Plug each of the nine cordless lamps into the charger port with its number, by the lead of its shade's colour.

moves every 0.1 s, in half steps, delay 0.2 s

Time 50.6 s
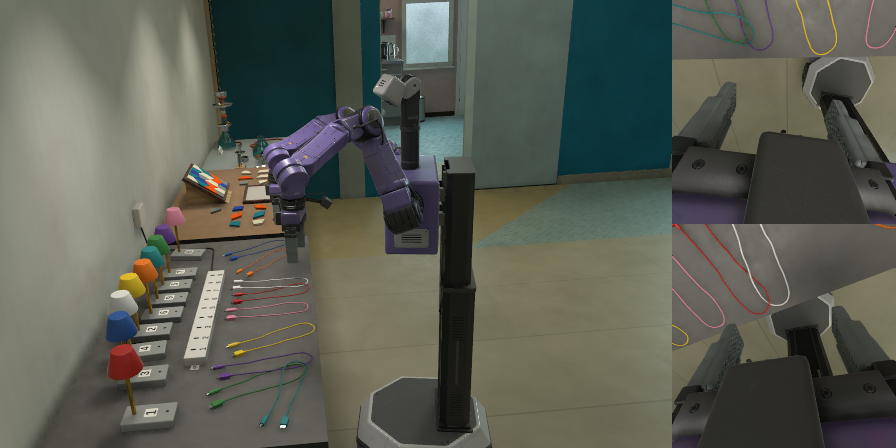C522 R442682725500600500512500599094e498612786 L463667613500600500512500599094e514593678

hold
R500494500 L500494500
R500482500e500482500 L500482500e500482500
R500464500e500464500 L500464500e500464500
R500446500e500448500 L500446500e500448500
R503434501e502442499 L503434501e504442499
R500436500e502442499 L503436501e504444499
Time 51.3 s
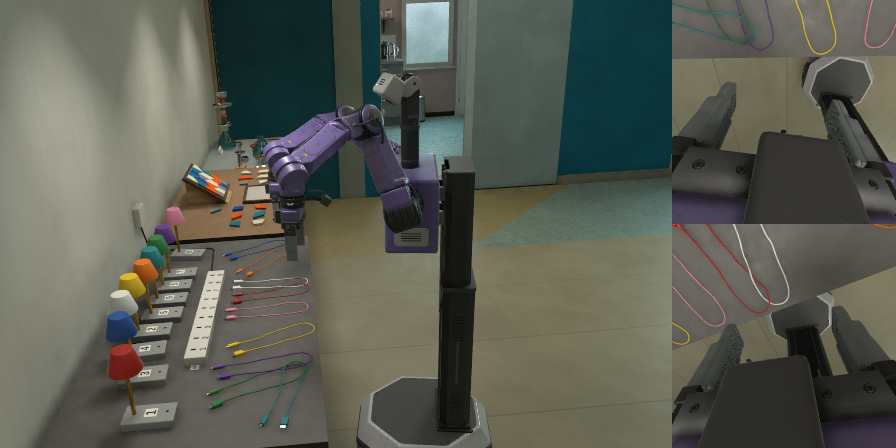C522 R442680725500600500512500599094e498610786 L463664613500600500512500599094e514591678

R500440500e502444499 L500440500e502444499
R500446500e500446500 L500444500e500446500
R500448500e500446500 L498446501e498446501
R500452500e498448501 L500452500e498446501
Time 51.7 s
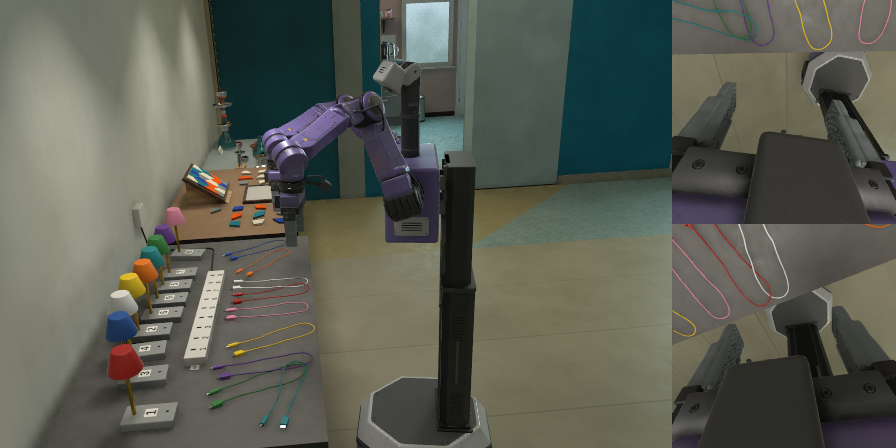C522 R442669725500600500512500599094e499601786 L463654613500600500512500599094e514582678

R501464502e496456501 L500466500e494454502
hold
hold
hold
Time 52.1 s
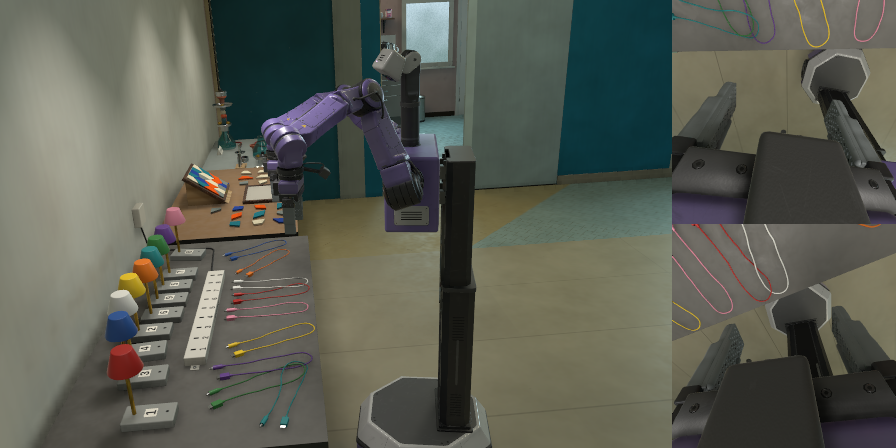C522 R442661725500600500512500599094e498592786 L463645613500600500512500599094e514573678

hold
hold
hold
hold
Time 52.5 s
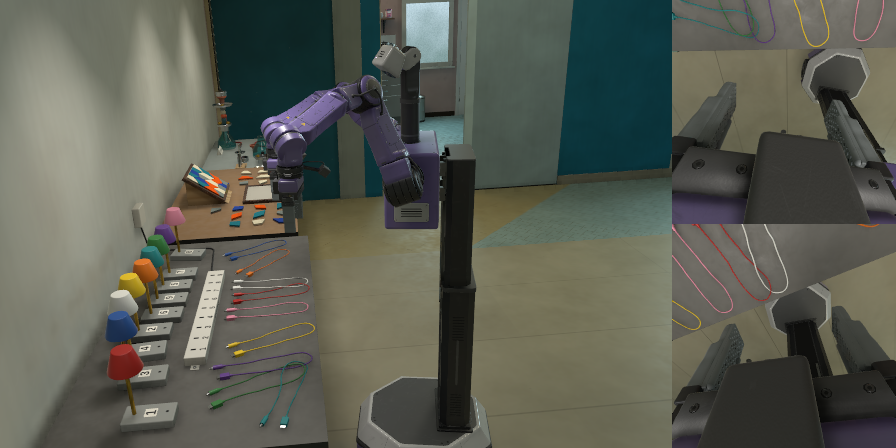C522 R442660725500600500512500599094e498591786 L463645613500600500512500599094e513572678

R496500501501502502500
R485500505500504506500
R466498512498508513500
R443494520496514525500
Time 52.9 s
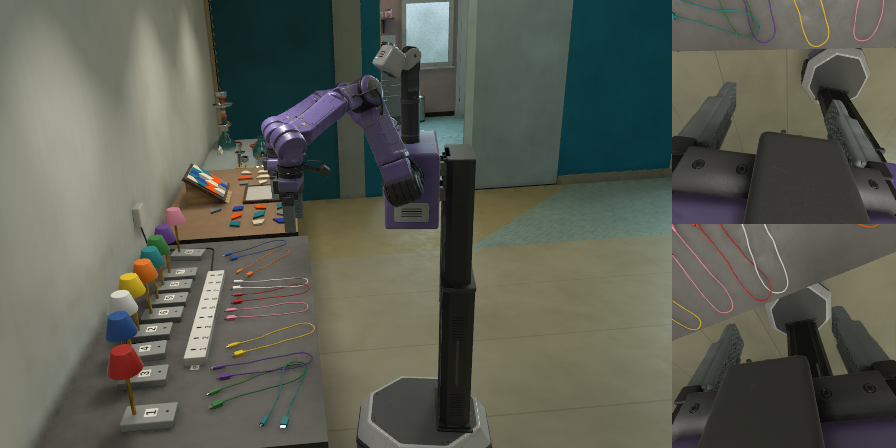C522 R442660725500600500512500599094e498591786 L463645613500600500512500599094e513572678

R419488530495520534500
R399482539492524543500e507494519
R379472548488528551500e510492522
R365458557484532558500
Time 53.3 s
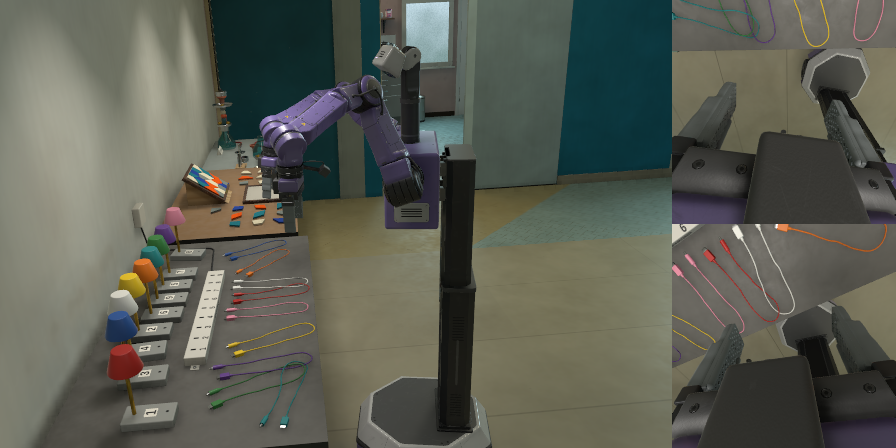C522 R430659729483598498522505597094e498591788 L463645613500600500512500599094e513572678

R355442565480532564500
R353426570474530571500e512492536
R354412574468528572500e516492539
R361398576462522574500e518492540
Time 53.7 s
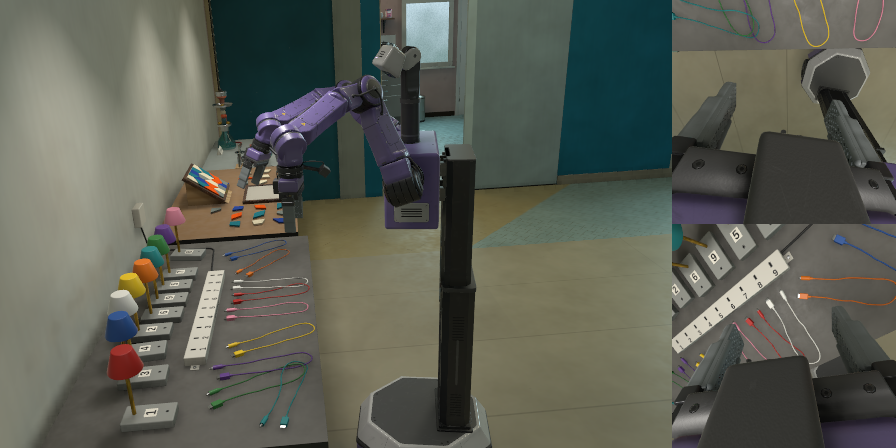C522 R410653738455589496533521592094e499590791 L463645613500600500512500599094e513572678

R376386575458516574500e517494543
R394378573455506571500e520494546
R417378567453496565500e521494548
R443382560452486557500e523496547
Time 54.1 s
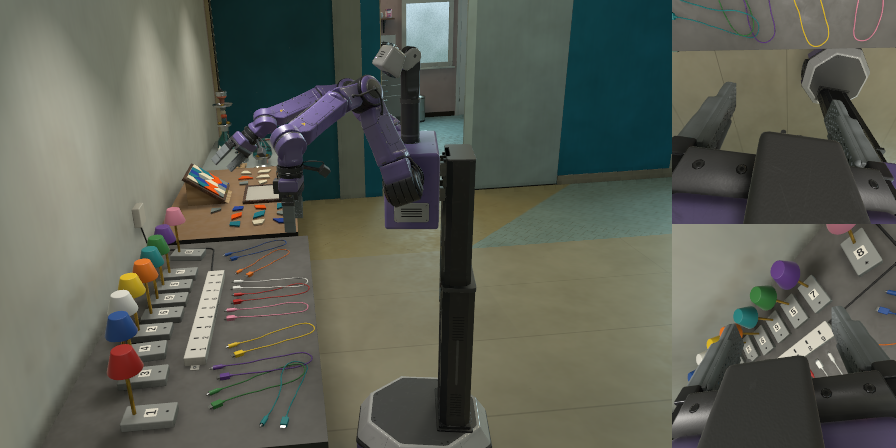C522 R386634751419557486526556578094e502589800 L463645613500600500512500599094e513572678

R470394553451476549500e523496547
R494410549454468537500e525500547
R514430548458460525500e525502547
R530452551464458512500e523506547
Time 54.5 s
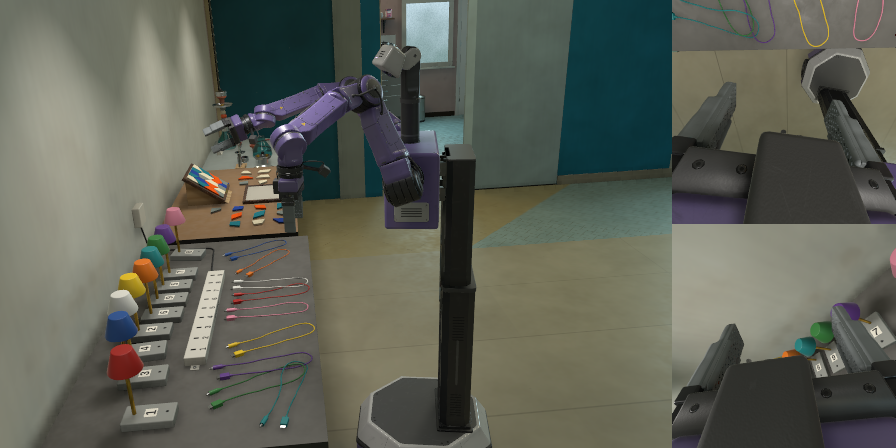C522 R378618760409528469502578563094e505588806 L463645613500600500512500599094e513572678

R542474555468456500500e522506545
R558500556475456490500
R566520556482458479500
R574534555486460473500
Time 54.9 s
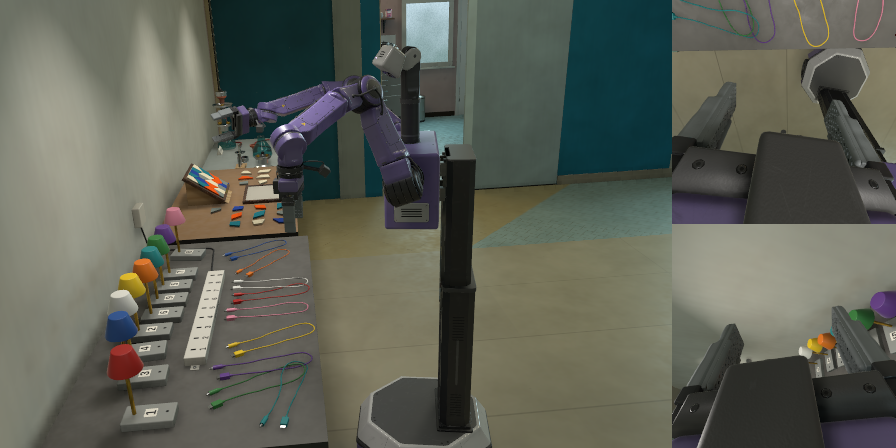C522 R383610768418513444484588544094e509589813 L463645613500600500512500599094e513572678

R575544552491464467500
R575550552496468465500
R572552549498472465500
R566548545501476466500
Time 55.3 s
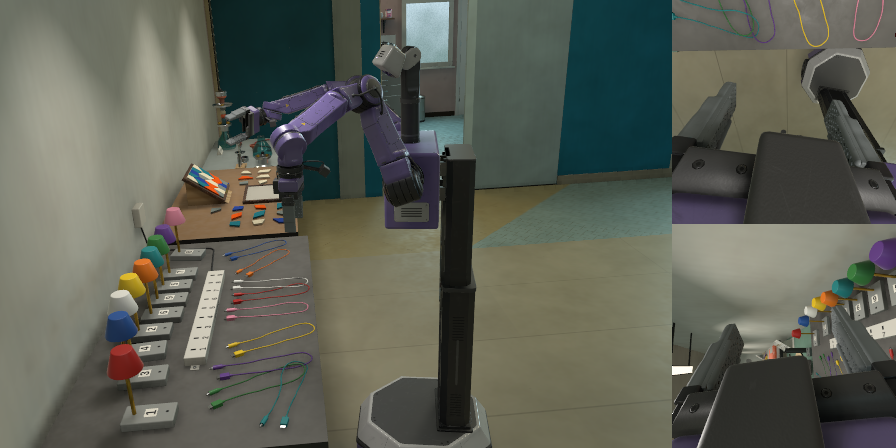C522 R396616778437520425491594533094e514590821 L463645613500600500512500599094e513572678

R556544540502482470500
R545534531504486475500
R531524523503490484500
R519514512501494491500
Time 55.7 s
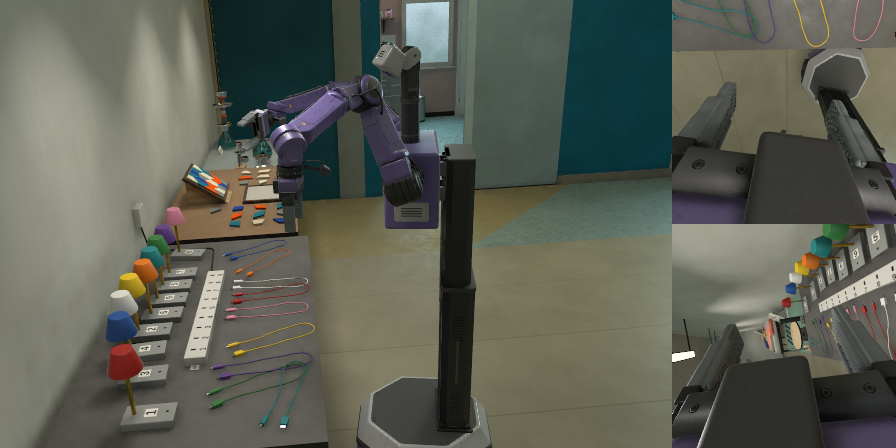C522 R406624785450531419504594534094e516591824 L463645613500600500512500599094e513572678

hold
hold
hold
B501500499
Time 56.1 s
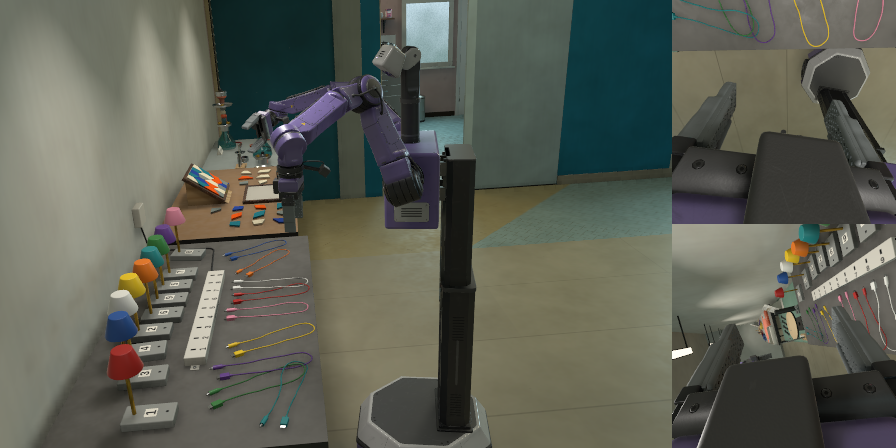C522 R409626787454533418506594534094e516591824 L463645613500600500512500599094e513572678

B507500490
B518500474
R495502504 L495500504 B531499455
R491506510499500498500 B540498443
B541498441
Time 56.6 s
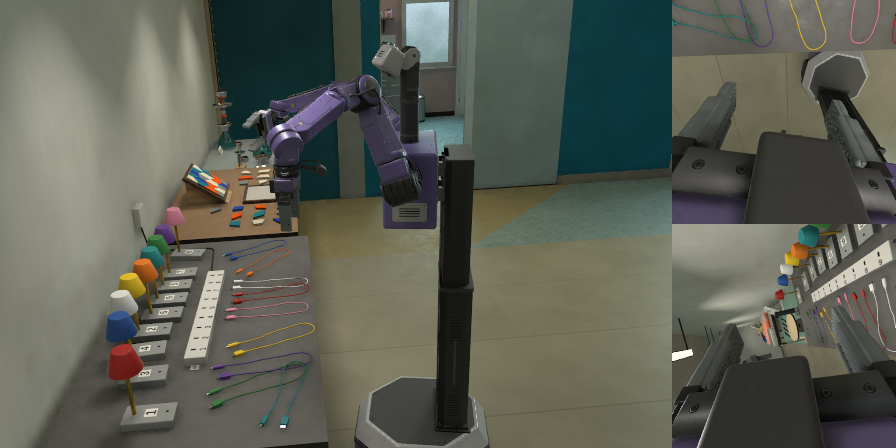C522 R409625791451533419507594534094e516591826 L458645616499600500515500599094e509572680

B535498451
R506498500 B522499469
R514490491
R514490485 L516496486
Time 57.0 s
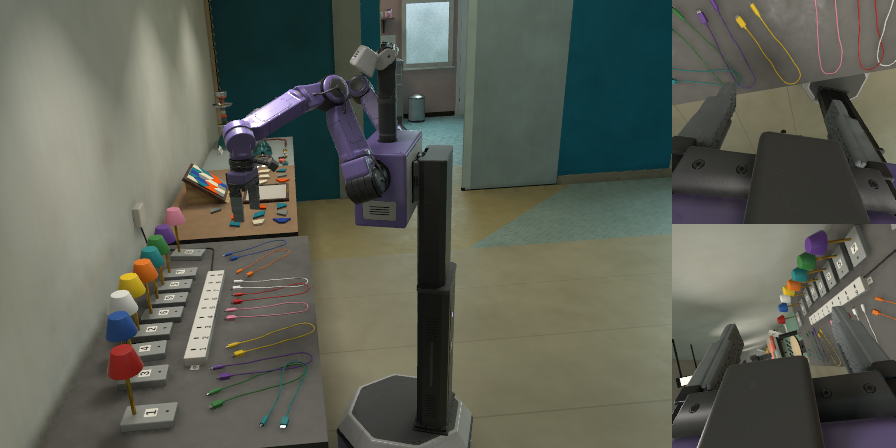C522 R404627820440533428513594532094e518591835 L425645638501600500530500595094e488572692

hold
R500498494
hold
hold
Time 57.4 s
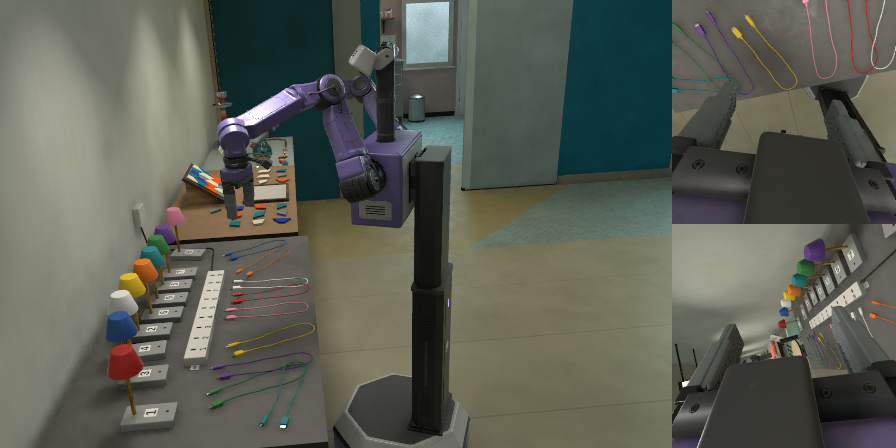C522 R407625821438533429513594532094e518591836 L424644640500600500532500595094e486572693

hold
hold
hold
hold
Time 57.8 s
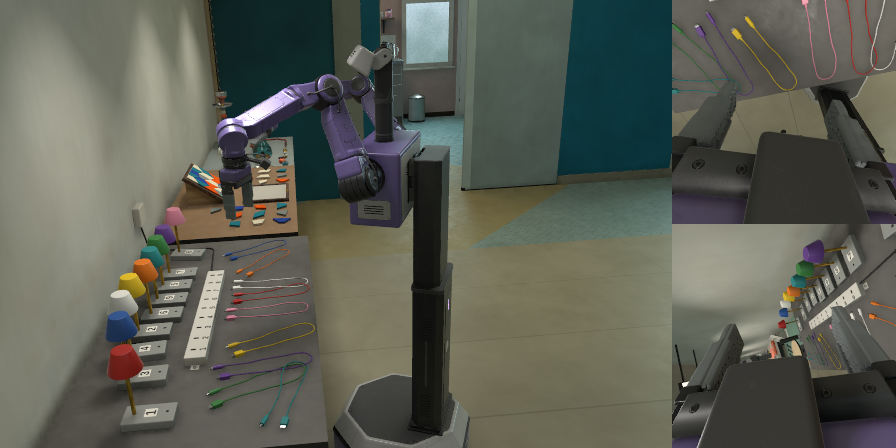C522 R405626822438533429514594532094e518591836 L423645641500600500532500595094e486572693

hold
hold
L501500502
R501500497499502498460 L497504499502502499460
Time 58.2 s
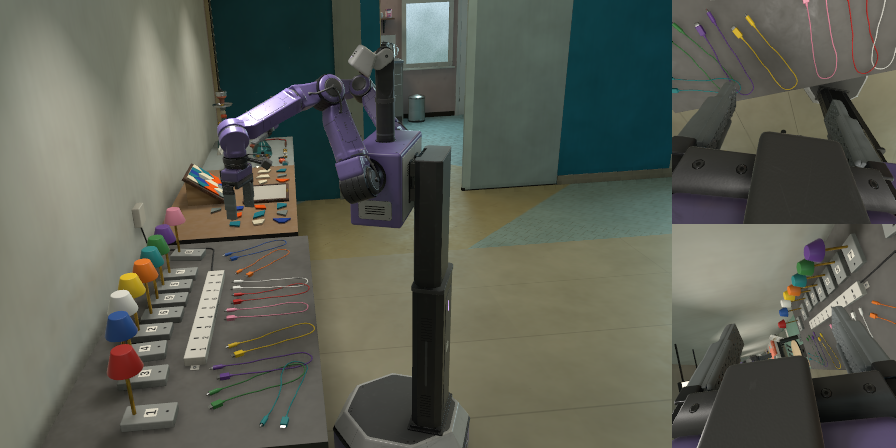C522 R405626822438533429514594532094e518591836 L423645640500600500532500595094e486572693

R500504494494504494460 L488518496506510500460
R497514491488506485460 L472534497510518499461
R490528484481510475482 L454552497516530499500
R488538479476514468500 L444560498522538501500
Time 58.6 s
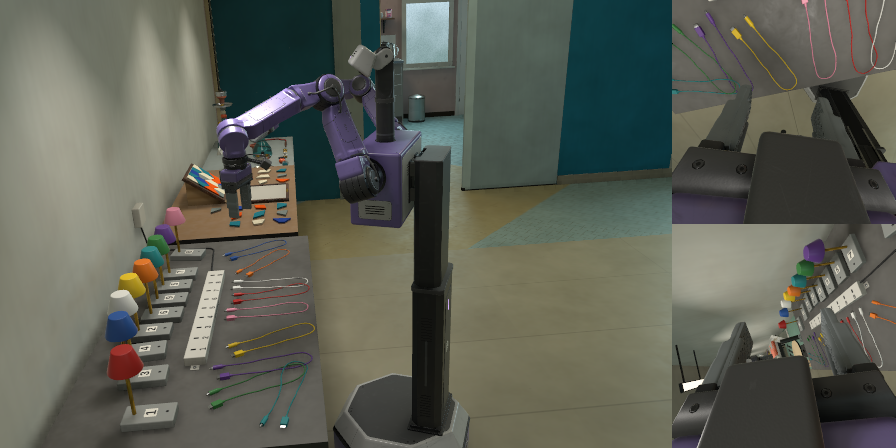C522 R406626821438533429515594531058e518591836 L423645640500600501533499594054e485571692

R486548471473516465500 L442560499524542502500
R485554463472518463500 L445554500525542506500
R485562457472518463500 L449544505524542509500e454516429
R483572451472520463500 L452538508525542510500e460518433
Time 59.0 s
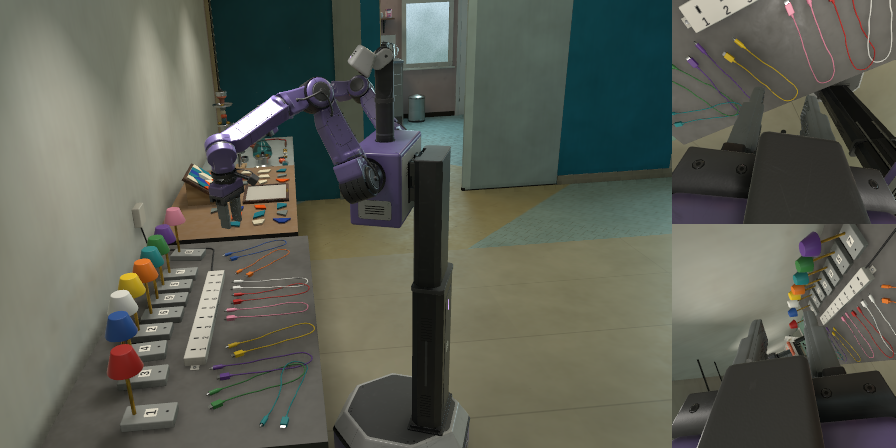C522 R404631819438534429531593518040e516591835 L415654640502599512550489586040e477572681

R481580445472520463500 L453532512523542511500
R479586440472520463500 L454528514524542513500
R476588432474520462500 L455524516524542513500
R475590428474520462500 L458520519526542514500
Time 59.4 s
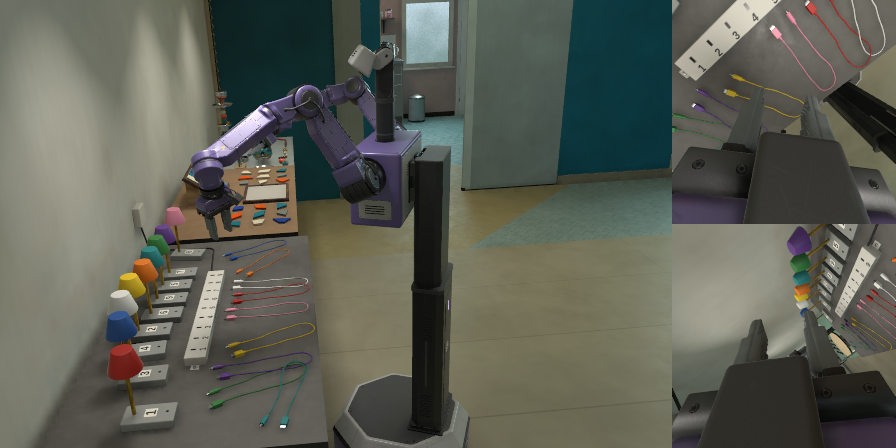C522 R401643811438536430551586499040e511592833 L407661641502597525570481569040e470575670

R474592424477520464500e446522468 L459516521526542514500
R472594425477522464500 L457512523526540514500
R472592425477522464500 L456510526526540514500
R473592427477524464500 L457510528526540514500
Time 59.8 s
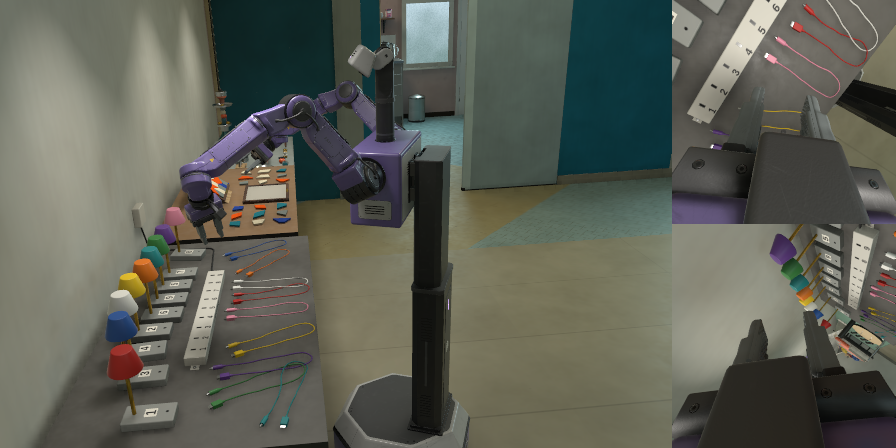C522 R396659798439539432569569478040e502597828 L399665644503592540587478544040e464581657

R474590431479526463500 L457508530527540516500
R478588436479526463500 L460506531527540518500
R480588443479528465500 L459502529526540519500
R482586449480528467500 L461502528524540519500e466554474
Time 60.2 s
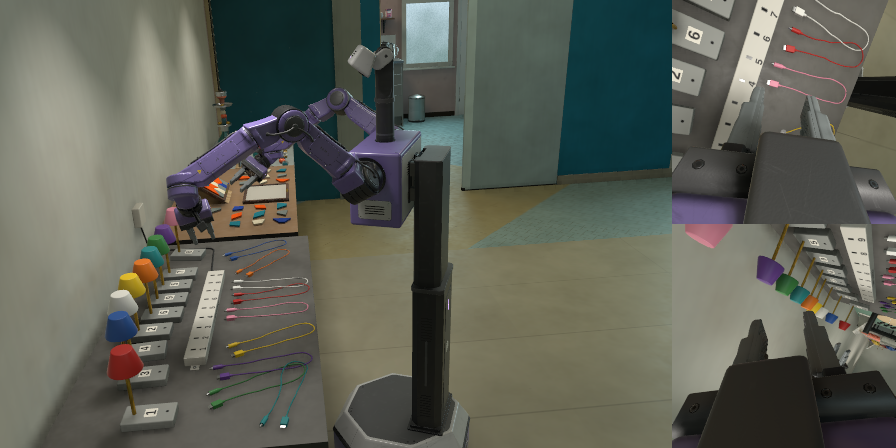C522 R391675786438544435577550460040e493602822 L391667649506585552596481519040e459588648

R485586457482530466500 L462502530521538518500e462554483
R488584464483532468500 L466502529516534516500
R492586471483534468500e470538474 L470502523510528511500
R496592476483536470500e472546480 L480502515507520508500
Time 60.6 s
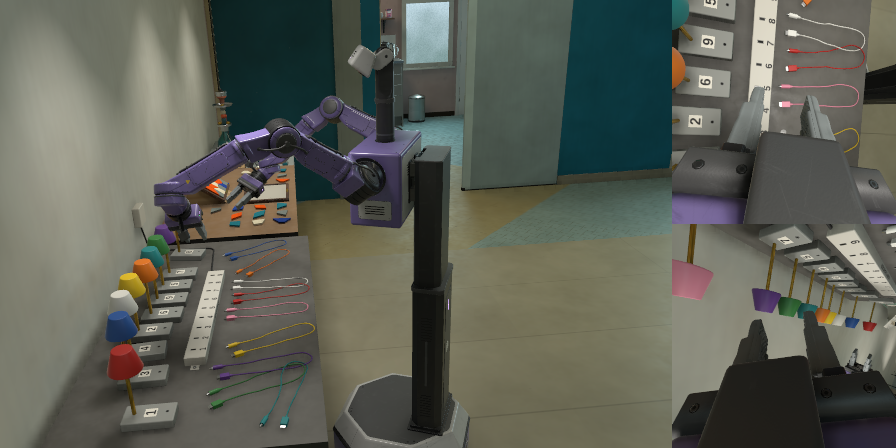C522 R389687778438548439578531445040e488608819 L386667653510579560599489497040e455595645

R497604480484536472500e471560485 L491502510
R499616485485534474500
R501624489488528479500 L501500502500500500500
R501616496491520486500
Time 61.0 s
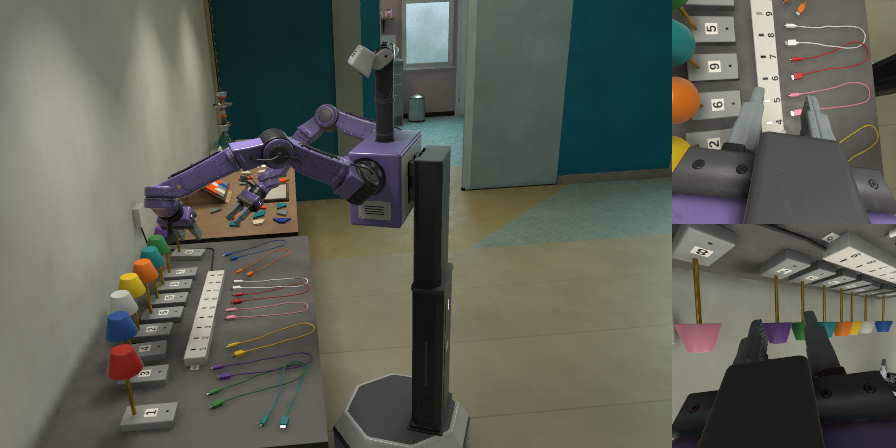C522 R387702773435554446569512429040e483615815 L382668656514577563599495484040e451601644

R502592499495512493500
R501560502
R501530502
hold
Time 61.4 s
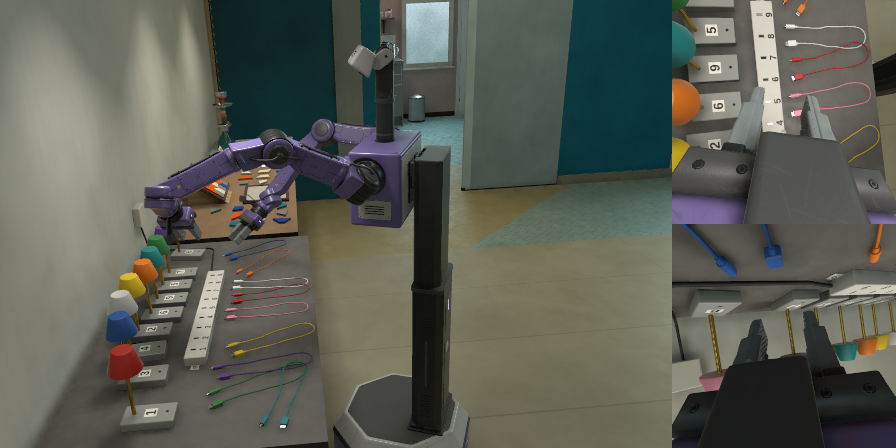C522 R387723772434557452559500419040e480631815 L381668657514577563599495484040e451601644

hold
hold
R497518497500500500491
R492538494
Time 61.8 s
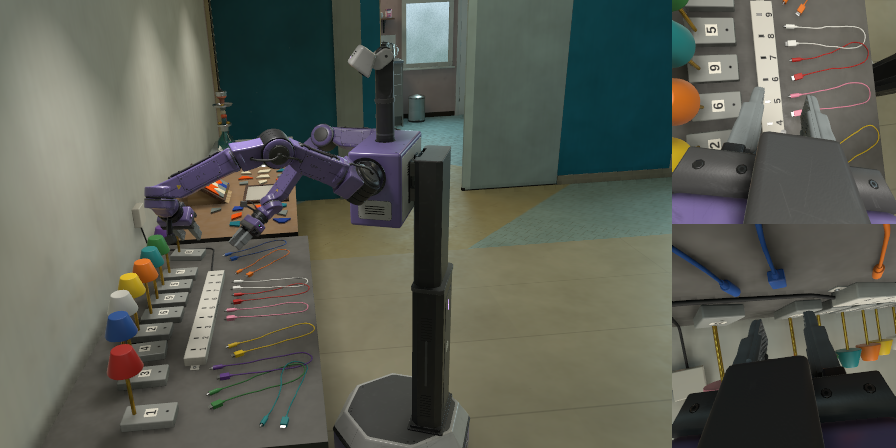C522 R387725772434557452559500419040e479633815 L382668656514577563599495484040e451601644

R491552493
R492552494498500501500
R497542497
R500532500
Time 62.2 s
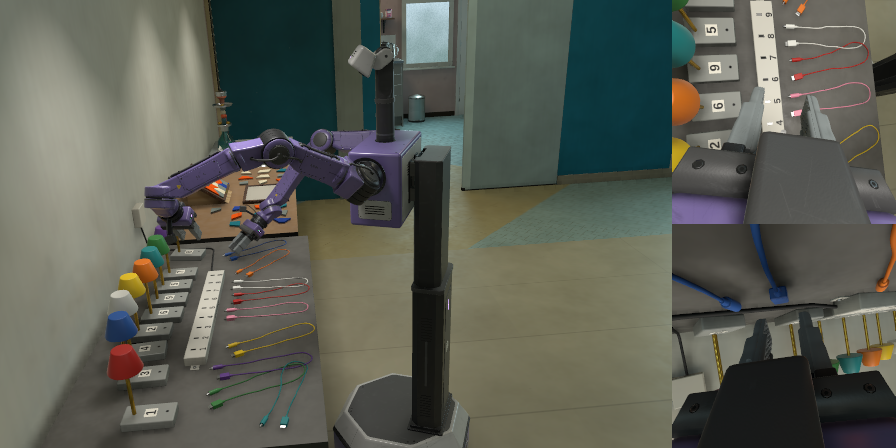C522 R386731771434557452559500419031e479637813 L382668656514577563599495484040e451601644

R500518500
R501510502
R500504500
hold
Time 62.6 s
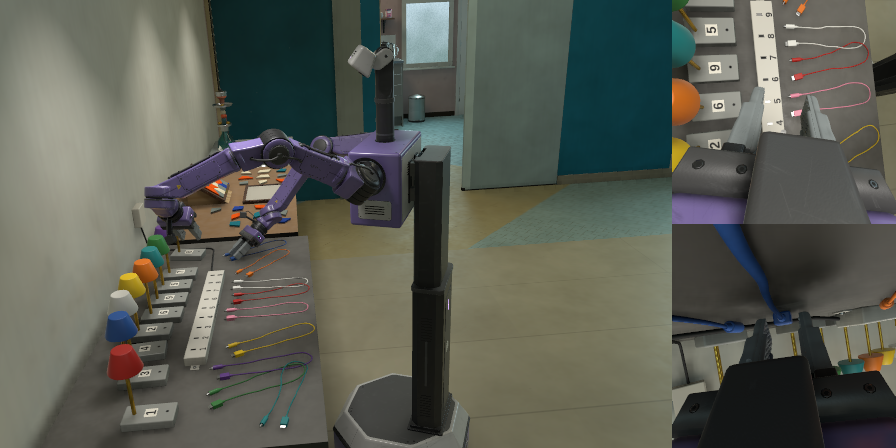C522 R386736771434557451559500419031e478643811 L382668657514577563599495484040e451601644

hold
R500500500500500500469
hold
hold
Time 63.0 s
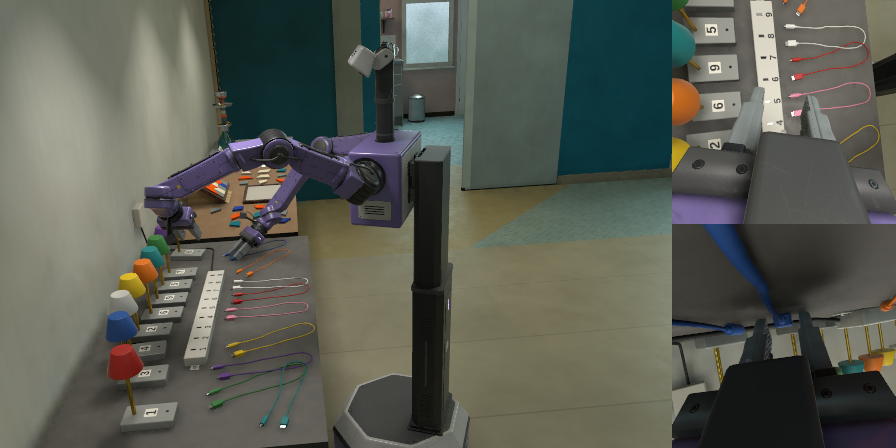C522 R386736771434557451559500419025e478644811 L382668656514577563599495484040e451601644

hold
R500488500e496486495
R503466501502498499500
R501432502503496501500
R503398501504492501500
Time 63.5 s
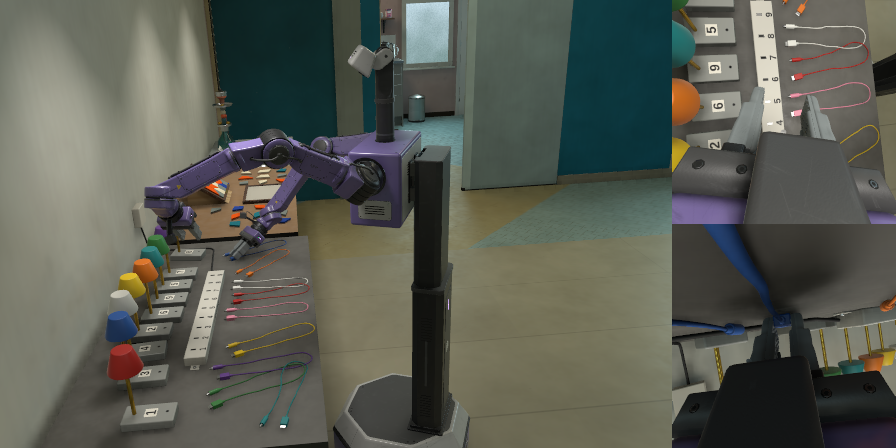C522 R386736771434557451559500419016e478642811 L382668657514577563599495484040e451601644

R503374501507488502500
R504362501510484503500
R506360500511480502500
R506358500513476502500e523378462
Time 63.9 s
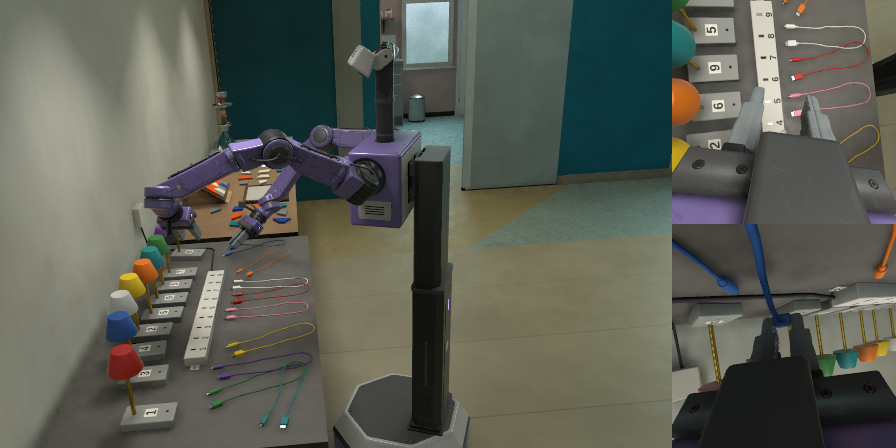C522 R386722771435558450562502421016e479631812 L381668657514577563599495484040e451601644

R508358499513474502500e525384451
R510358499514474504500
R512360498514472504500
R512360498514470504500
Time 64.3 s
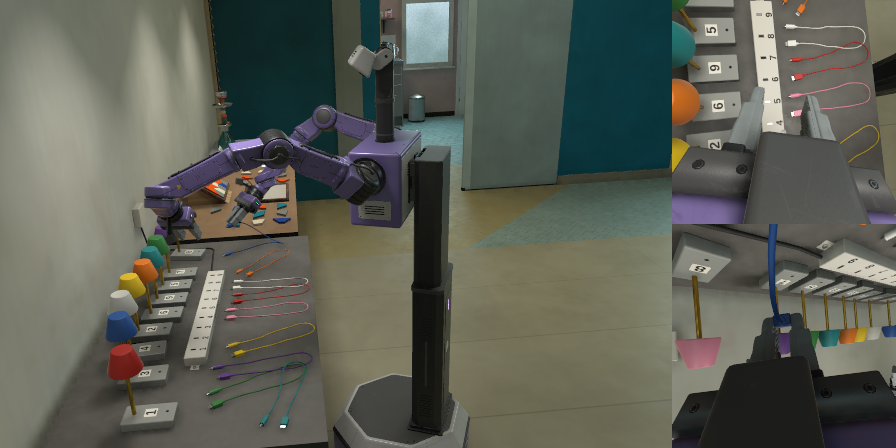C522 R387699771440560447570508429016e482611808 L382668657514577563599495484040e451601644

R514360497514468504500
R515360495515466506500
R519360493515464506500e537448472
R523360492515462506500
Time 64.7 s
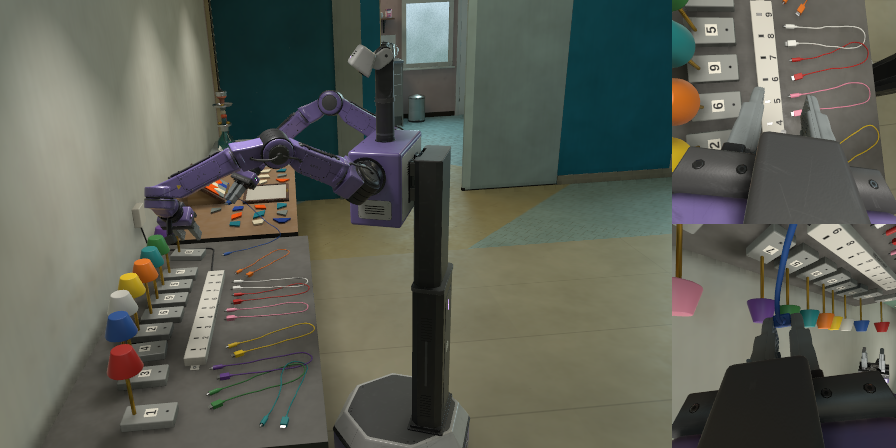C522 R389676771447563443580515442016e488596802 L382668656514577563599495484040e451601644

R526360491515460506500
R529360486513458508500
R535364484513456508500
R540368480512454511500
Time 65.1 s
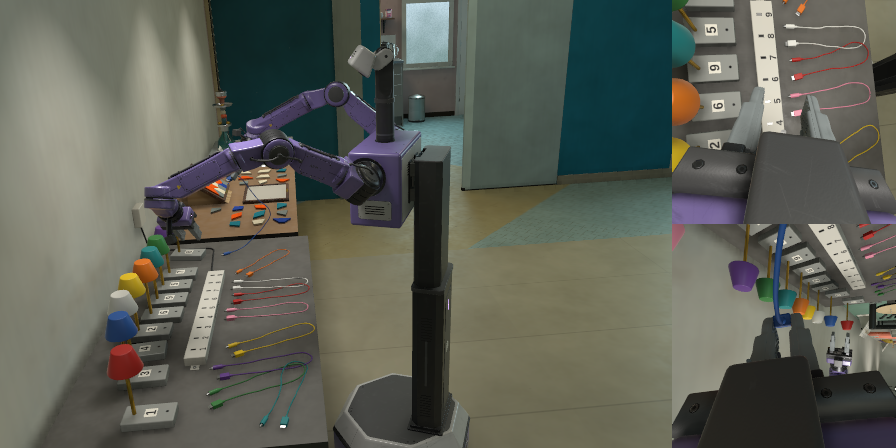C522 R393650769459566438591523464016e495587798 L382668656514577563599495484040e451601644

R543374479512454511500 L500500500
R547380475510452511500
R550392474508452512500
R552402473506452513500
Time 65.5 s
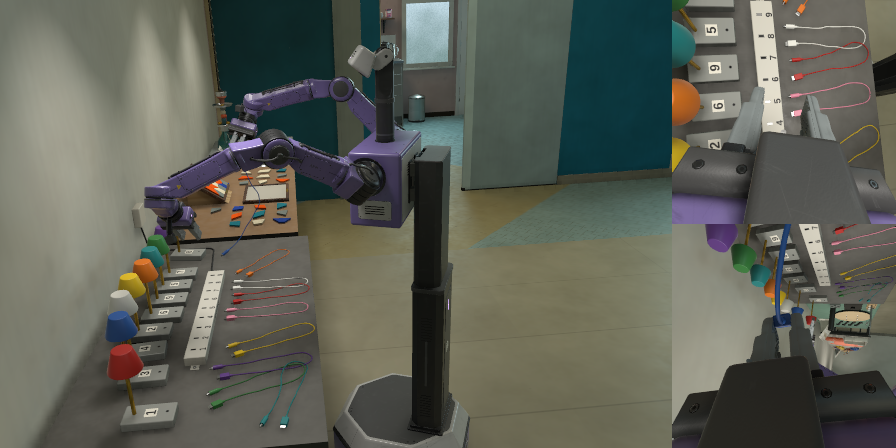C522 R398631767469569434595529487016e498584799 L382668656514577563599495484040e451601644

R556412472506452513500e506494498
R558422471505452513500e504494494
R559434469505452515500e507492495
R559446469503454516500e510492499
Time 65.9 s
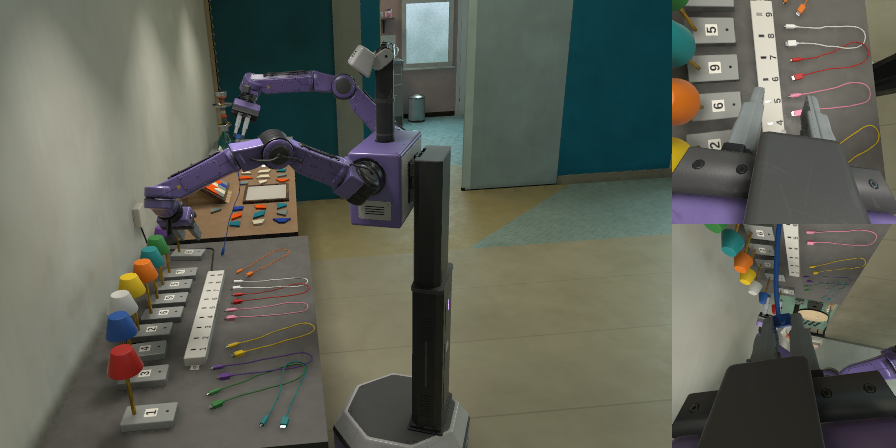C522 R407613762484571431592537517016e500583799 L381668656514577563599495484040e451601644

R558458471504454518500
R559468473502454518500
R553480477503458520500
R547492482502462518500
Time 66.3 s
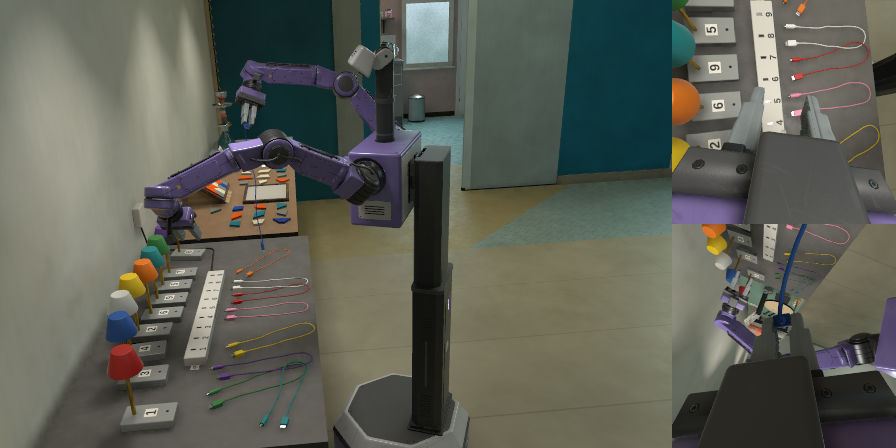C522 R416605757494571430582543538016e501581799 L382668656514577563599495484040e451601644

R533500486503472514500
hold
R508502497
R502500499501498502500
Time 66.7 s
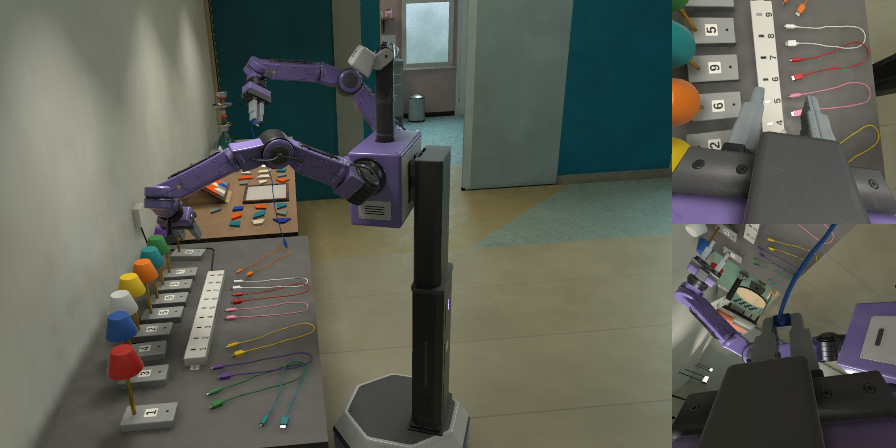C522 R424603754503572431565551556016e505579799 L382668656514577563599495484040e451601644

hold
hold
hold
hold
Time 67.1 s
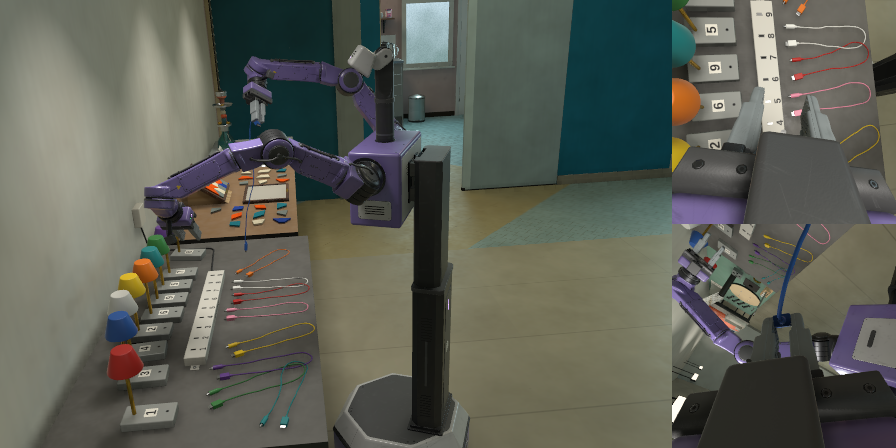C522 R425603753503573431564551557016e505579799 L381668656514577563599495484040e451601644

hold
hold
hold
hold
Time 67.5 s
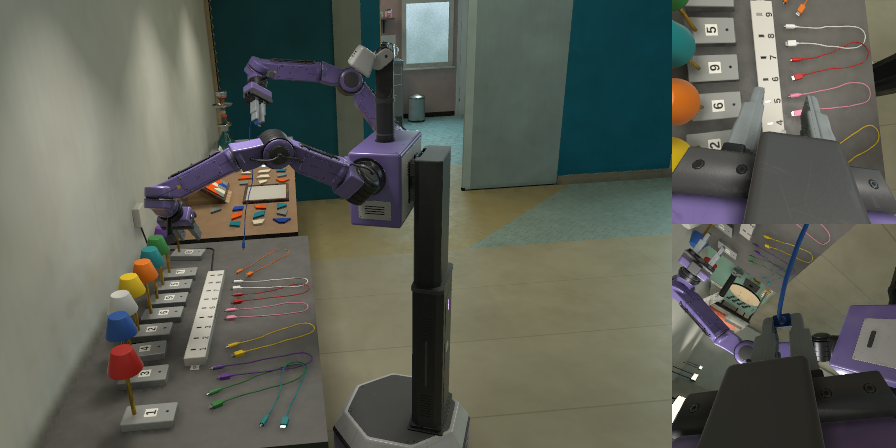C522 R425603753503573431564551557016e505579799 L381668656514577563599495484040e451601644

hold
hold
hold
hold
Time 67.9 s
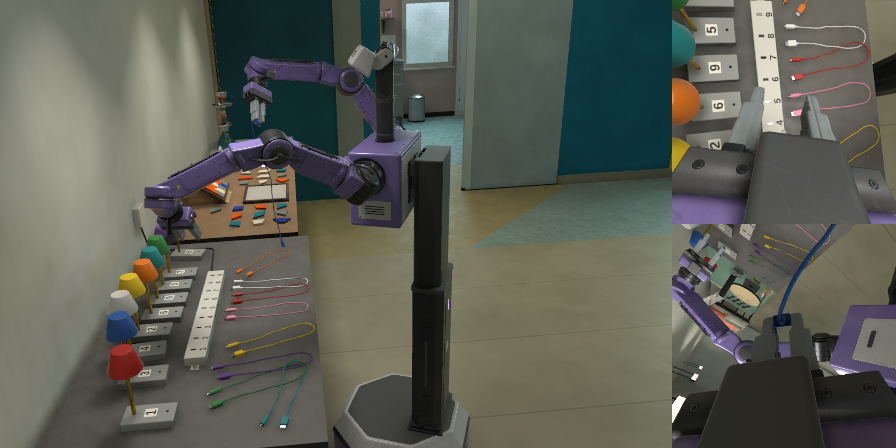C522 R425603753503573431564551557016e505579799 L381668656514577563599495484040e451601644

hold
hold
hold
hold
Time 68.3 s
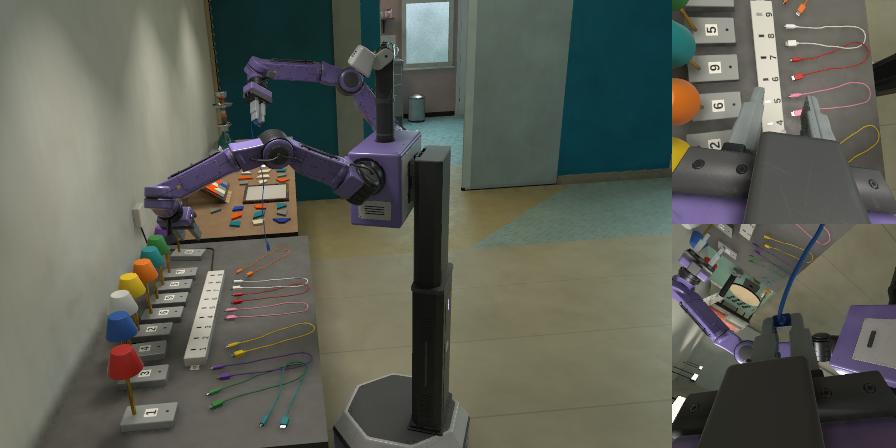C522 R425603753503573431564551557016e505579799 L381668656514577563599495484040e451601644

hold
hold
hold
hold
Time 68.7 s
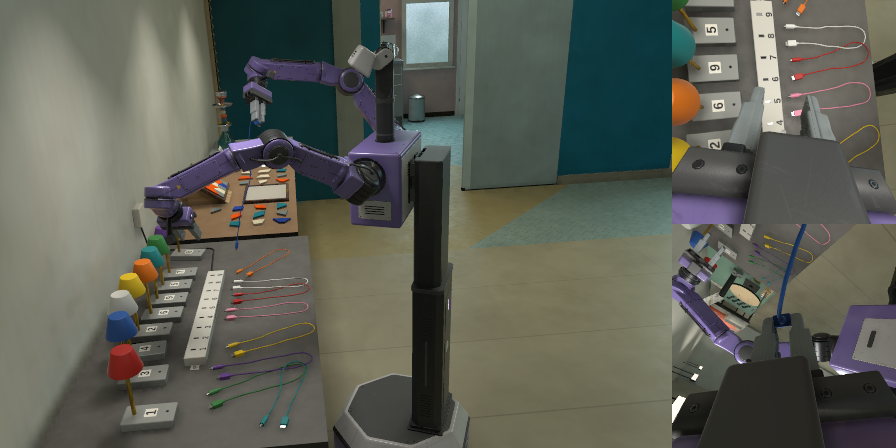C522 R425603753503573431564551557016e505579799 L381668656514577563599495484040e451601644

hold
hold
hold
hold
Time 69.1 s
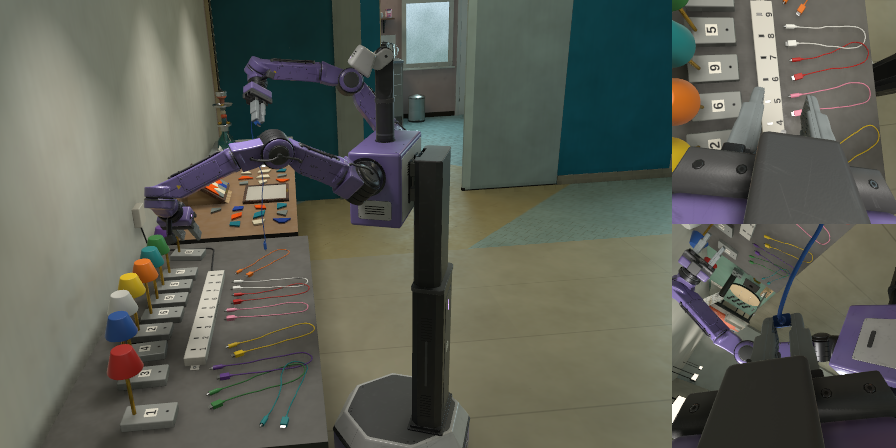C522 R425603753503573431564551557016e505579799 L381668656514577563599495484040e451601644

hold
hold
hold
hold
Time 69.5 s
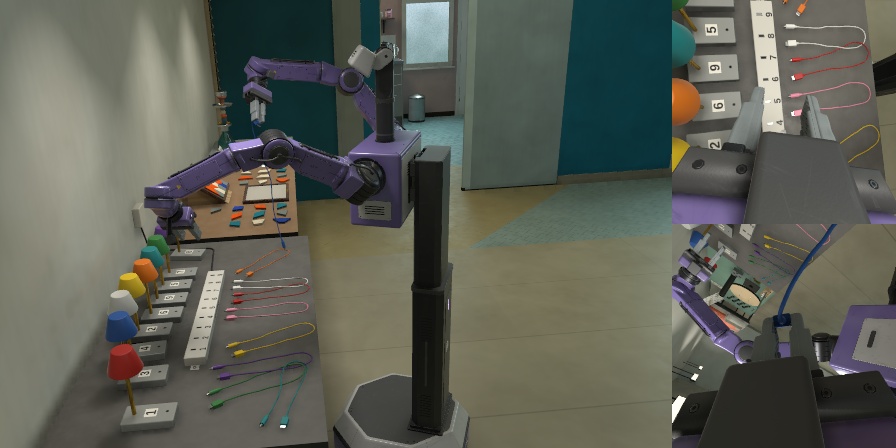C522 R425603753503573431564551557016e505579799 L381668656514577563599495484040e451601644

hold
hold
hold
hold
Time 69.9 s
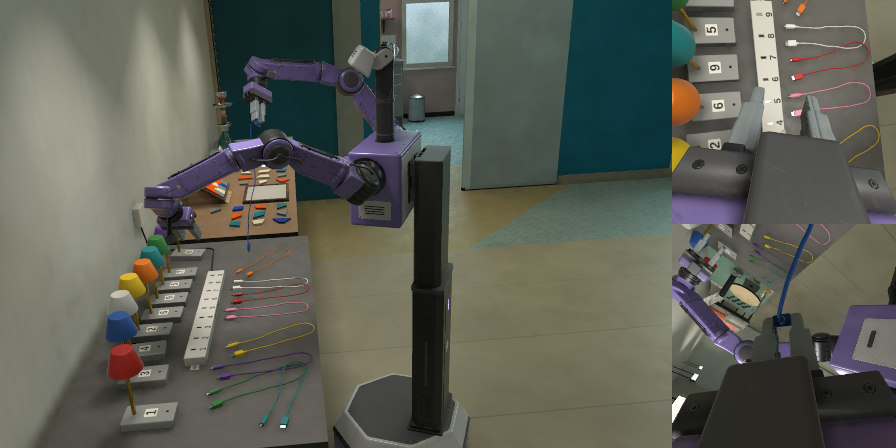C522 R425603753503573431564551557016e505579799 L381668656514577563599495484040e451601644

B500500503
B502500511
B503500523
L499500498 B505500535
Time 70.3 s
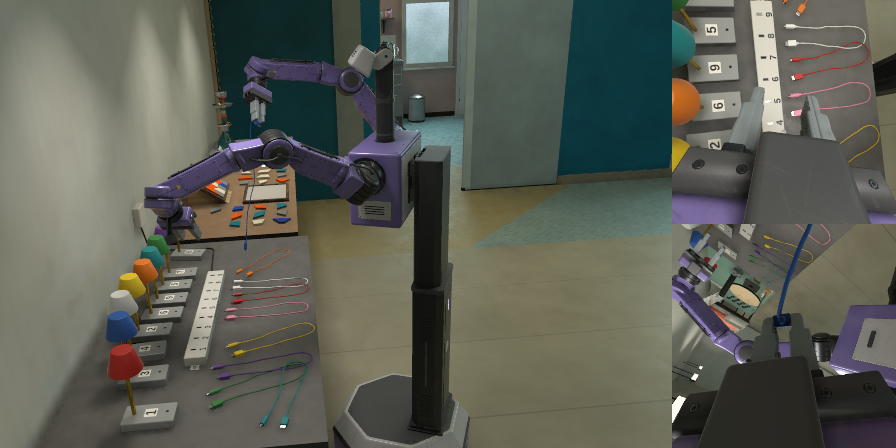C522 R425603753503573431564551558016e504579799 L382668656514577563599495484040e451601644

L500502494 B507500546
R500500494 B509500554
R499500496 B509501564
B510501571
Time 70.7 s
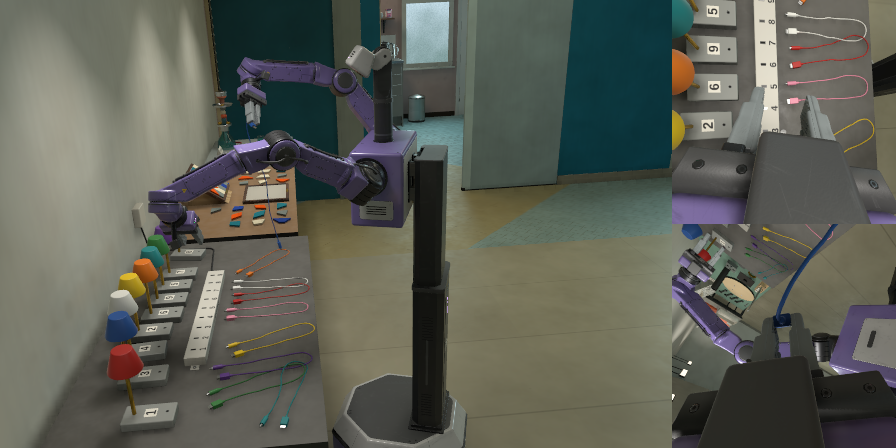C522 R421603744509573432559551562016e497579796 L386668644509577563600495492040e456601638

L504498499 B512501577
B513501582
R499500498 L501500497 B513501588
B513501590
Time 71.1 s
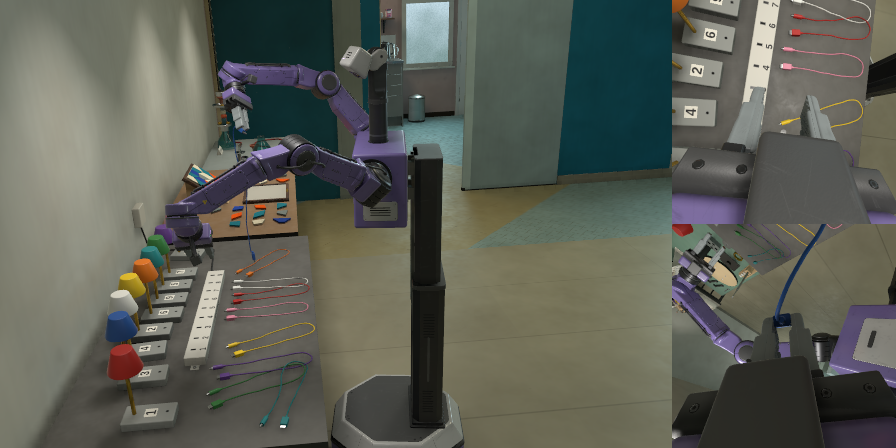C522 R416603722521573435546551572016e481579787 L400668617497577564599495510040e469601624

B514501590
B514501589
B513501587
B512501583
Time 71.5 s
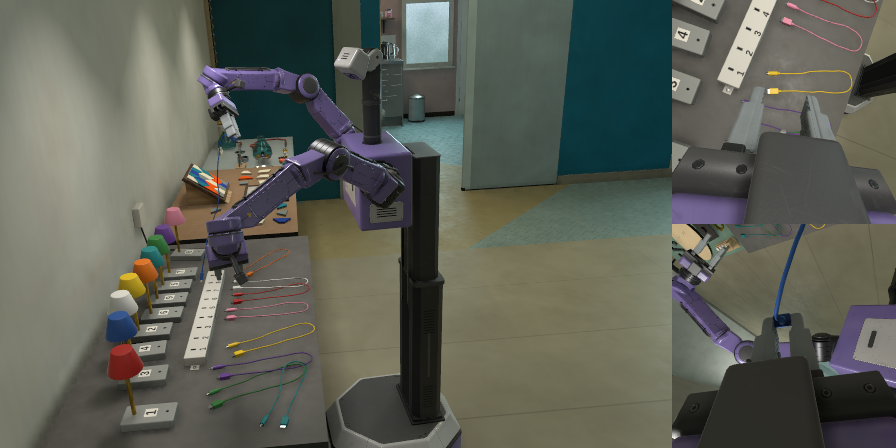C522 R414603692536573442528551581016e462579771 L424668586482577562594495533040e491601610

B512501577
B511501570
L499498503 B510501563
B508501554
